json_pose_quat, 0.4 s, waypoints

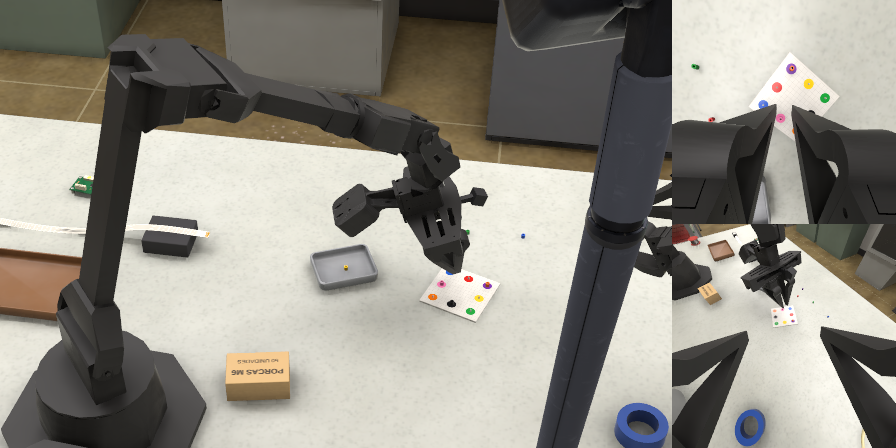R 279 -48 195, 31 75 -58, 92 -38 0, 66. L 352 139 41, 7 -25 -97, -94 -34 2, 14. Camera -637 39 967, 73 18 -66, 23 -97 -1
{"right": {"position": [0.279, -0.048, 0.195], "rotation": [0.256, -0.738, -0.494, -0.381], "gripper": 0.066}, "left": {"position": [0.352, 0.139, 0.041], "rotation": [0.083, 0.811, -0.570, 0.102], "gripper": 0.014}}

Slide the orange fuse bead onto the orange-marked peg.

{"right": {"rotation": [0.257, -0.739, -0.493, -0.382]}, "left": {"position": [0.355, 0.105, 0.049], "rotation": [0.085, 0.804, -0.577, 0.116]}}
